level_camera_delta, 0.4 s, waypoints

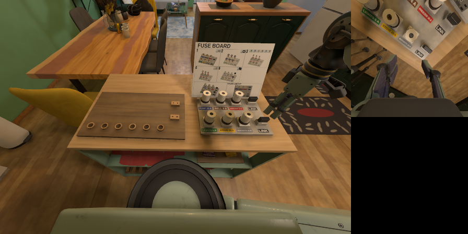R 378 335 291, 0 100 0, 80 0 60, 60. Base. Head 1 53. Camera 537, 0 80 60, 100 0 0

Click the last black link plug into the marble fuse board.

R497500498500500501500 B500500500
